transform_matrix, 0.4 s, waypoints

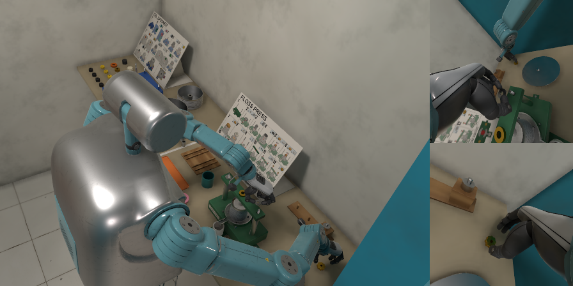R 623 -327 53, 0 0 -100, 89 -45 0, 44, tips 15 17 124, 24 76 125, 7 77 125. L 458 -92 220, -1 0 -100, -78 63 0, 10, tips 18 -29 107, 18 -64 108, 6 -45 64. Base. Camera -200 -653 1264, 45 58 -68, 84 -53 10
right matrix: 0.447 0.894 0.000 0.623 0.894 -0.447 -0.001 -0.327 -0.001 0.000 -1.000 0.053; gripper: 0.044; thumb: 0.015 0.017 0.124; index: 0.024 0.076 0.125; middle: 0.007 0.077 0.125
left matrix: -0.626 -0.780 -0.006 0.458 -0.780 0.626 -0.002 -0.092 0.005 0.004 -1.000 0.220; gripper: 0.010; thumb: 0.018 -0.029 0.107; index: 0.018 -0.064 0.108; middle: 0.006 -0.045 0.064
base: 0.000 0.000 0.000

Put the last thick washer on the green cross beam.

right matrix: 0.447 0.895 0.000 0.623 0.895 -0.447 -0.001 -0.327 -0.001 0.000 -1.000 0.053; middle: 0.006 0.077 0.126
left matrix: -0.498 -0.867 0.004 0.458 -0.867 0.498 -0.006 -0.105 0.003 -0.006 -1.000 0.228; gripper: 0.000; thumb: 0.018 -0.031 0.106; index: 0.018 -0.060 0.106
base: 0.000 0.001 0.000
